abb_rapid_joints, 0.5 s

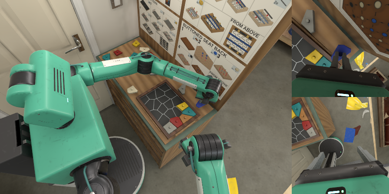R joints 93 66 -69 132 -73 106 -112, 402 -289 297, 0 0 -100, 0 -100 0, 110. L joints 78 1 -82 57 66 -91 98, 724 -28 88, 13 12 -98, 68 -73 0, 13. Torso joints 662. Base. Camera 215 -320 965, 21 47 -86, 90 -44 -2
T_ROB_R: MoveAbsJ [92.9,66.1,-69.5,131.7,-73.4,106.2,-111.8], vmax, fine, tool0;
T_ROB_R: g_MoveTo 110.0;
T_ROB_L: MoveAbsJ [78.1,1.3,-82.3,56.6,65.8,-90.8,97.8], vmax, fine, tool0;
T_ROB_L: g_MoveTo 12.6;
Set_torso [662.4];
Set_base [0.0,0.0,0.0];

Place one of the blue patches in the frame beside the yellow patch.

T_ROB_R: MoveAbsJ [92.8,66.1,-69.5,131.7,-73.5,106.2,-111.9], vmax, fine, tool0;
T_ROB_L: MoveAbsJ [78.3,13.8,-85.2,82.3,69.1,-86.3,67.2], vmax, fine, tool0;
T_ROB_L: g_MoveTo 0.0;
Set_base [0.1,0.0,0.0];
